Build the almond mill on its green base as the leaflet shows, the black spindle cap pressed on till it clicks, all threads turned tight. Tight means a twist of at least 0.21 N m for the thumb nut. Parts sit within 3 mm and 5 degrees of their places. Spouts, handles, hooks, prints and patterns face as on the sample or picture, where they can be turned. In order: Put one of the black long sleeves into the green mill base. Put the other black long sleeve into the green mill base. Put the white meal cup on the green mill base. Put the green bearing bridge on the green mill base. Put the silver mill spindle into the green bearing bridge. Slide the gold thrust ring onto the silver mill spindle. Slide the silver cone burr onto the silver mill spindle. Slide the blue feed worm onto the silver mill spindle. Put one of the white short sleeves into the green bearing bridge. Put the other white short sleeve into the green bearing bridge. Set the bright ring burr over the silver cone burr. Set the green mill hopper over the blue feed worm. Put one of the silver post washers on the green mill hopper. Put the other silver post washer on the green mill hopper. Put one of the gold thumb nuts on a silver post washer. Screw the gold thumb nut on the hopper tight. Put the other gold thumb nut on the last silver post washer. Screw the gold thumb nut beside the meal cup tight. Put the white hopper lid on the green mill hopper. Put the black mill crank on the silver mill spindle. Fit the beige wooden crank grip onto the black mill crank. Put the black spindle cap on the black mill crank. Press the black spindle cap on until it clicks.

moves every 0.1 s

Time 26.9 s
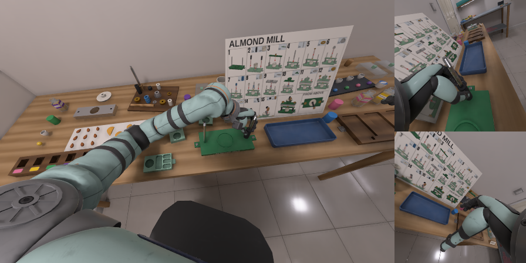C557 R600556290500600500529500596081t513490603i518589604m503590605e630521203 L542601314526592471420504440012t513473604i520448605m505447605e445592305 E517546

Lt500501500i501500500m500500501
Li501499500m500499500
Lt500502500i500498500m500498500
Lt500502500i500498500m500497500
Lt500503500i500497500m500497500
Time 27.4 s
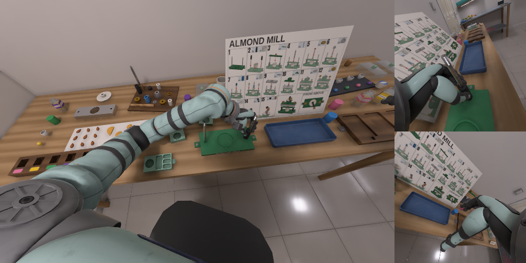C557 R600556290500600500529500596081t513490603i518589604m503590605e630521203 L542601314526592472420504440018t513475604i521446605m505444605e445593305 E517546

Lt500505500i500495500m500496500
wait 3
Lt499501500
hold
hold
L496491503
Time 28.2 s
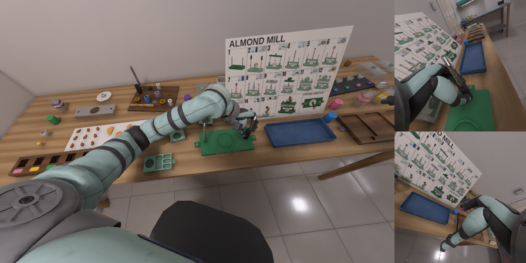C557 R600556290500600500529500596081t513490603i518589604m503590605e630521203 L542601314526592472420504440027t513480604i521441606m505441605e445593305 E517546

L493483507
L491477510e498489507
L490474510e498486509
L492476508
L494481506
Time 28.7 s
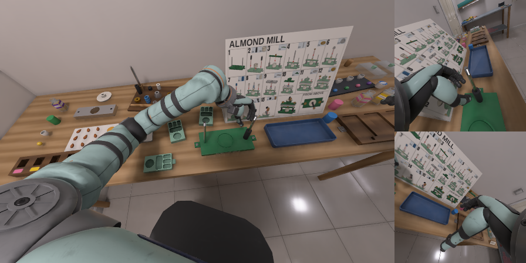C557 R600556290500600500529500596081t513490603i518589604m503590605e630521203 L539590320526592472420504440027t512480604i521441606m505441605e443586309 E517546

R499498499 L496489503
hold
hold
hold
Le490483508
Le481463517
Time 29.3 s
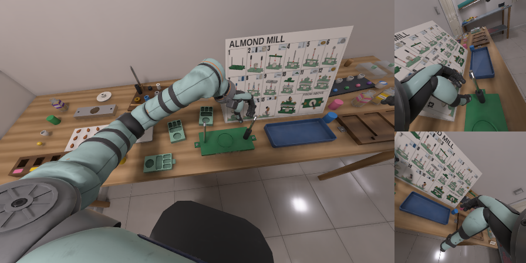C557 R600556290500600500529500596081t513490603i518589604m503590605e630521203 L538588320526592472420504440027t512480604i521441606m505441605e441581312 E517546

L499498500e480455518
Le484453515
Le488452511
Le492453508
Le496453506
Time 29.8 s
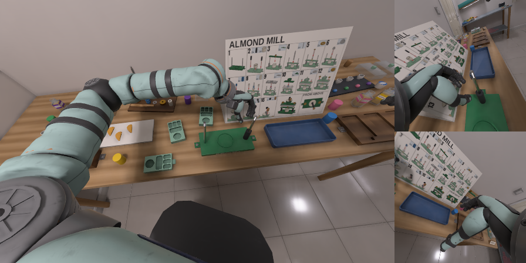C557 R600556290500600500529500596081t513490603i518589604m503590605e630521203 L538588321526592472420504440027t512480604i521441606m505441605e433555320 E517546

Le499464503
L498498500
hold
hold
hold
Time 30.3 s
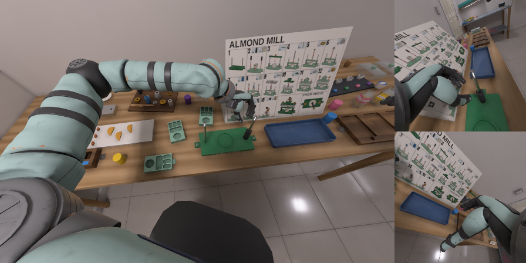C557 R600556290500600500529500596081t513490603i518589604m503590605e630521203 L538588321526592471420504440027t512480604i521441606m505441605e433546320 E517546

L499487499
L498474499t500503500i499497500m500497500
L492464503500497500500t500504500i499496500m500496500
L484459507500493500500m500497500
L472467513500489501500
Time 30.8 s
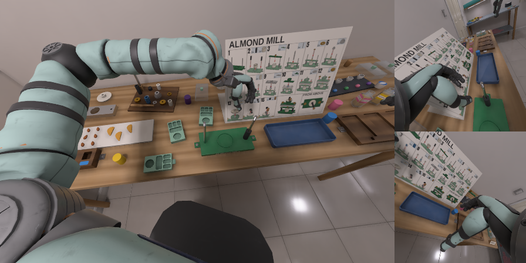C557 R600556290500600500529500596081t513490603i518589604m503590605e630521203 L533572324528592474425504434033t512484604i520438606m505438605e429537319 E517546

L463480519500485502500
L460490521500483502500
L460496521500482502500
L460499521500482503500
L460499520500483503500
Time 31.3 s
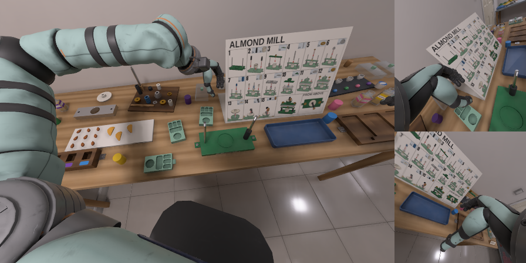C557 R600556290500600500529500596081t513490603i518589604m503590605e630521203 L511569336532593484451501413034t512484604i520437606m505438605e413530312 E517546

L461499520500483503500
L461499521500482503500
L460499521500482502500e482493487
L460499520500483502500e484494486
L461499520500483503500e486496488
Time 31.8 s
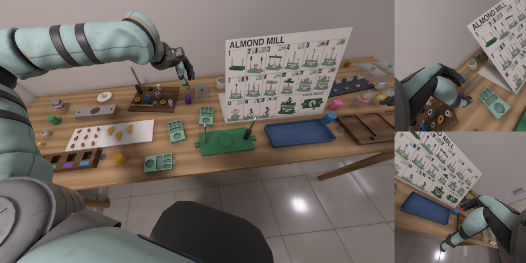C557 R600556291500600500529500596081t513490603i518589604m503590605e630521203 L490569348532595494483499402034t512484604i520437606m505438605e401526304 E517546

L462498521500482503500e489497490
L461498521500482503500e490496490
L461499520500482502500
L461499520501482502500
L461499521501483503500
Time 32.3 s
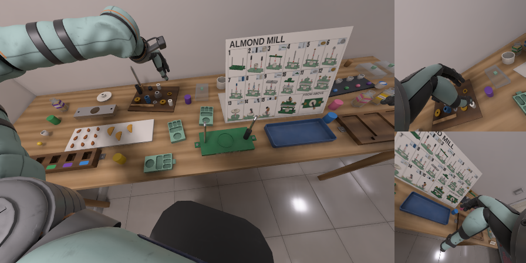C557 R600556290500600500529500596081t513490603i518589604m503590605e630521203 L468569361528596504517499401034t512484604i520437606m505438605e395524297 E517546

L461499521500483503500
L462498521500482503500
L462498520500482503500
L462499520500482502500
L462499521500482502500
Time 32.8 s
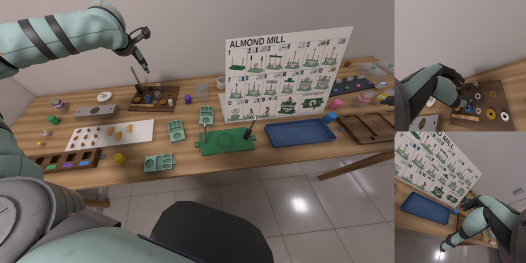C557 R600556290500600500529500596081t513490603i518589604m503590605e630521203 L446569373521597512549500413034t512484604i520437606m505438605e393525296 E517546

L462499521501483503500
L462499521501483503500
L462501521500482503500
L464510520500483503500
L467520518501484502500e509507511
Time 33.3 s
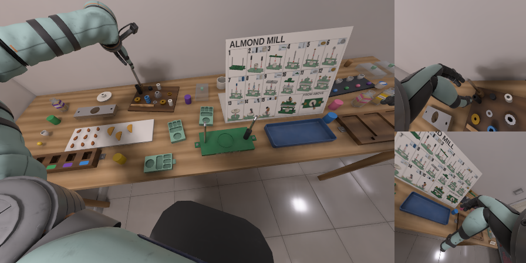C557 R600556290500600500529500596081t513490603i518589604m503590605e630521203 L425573385512598517575502434034t512484604i520437606m505438605e395527298 E517546

L477531513501489502500e508509510
L488538506500494501500
L496533502
L499521500
L500510498
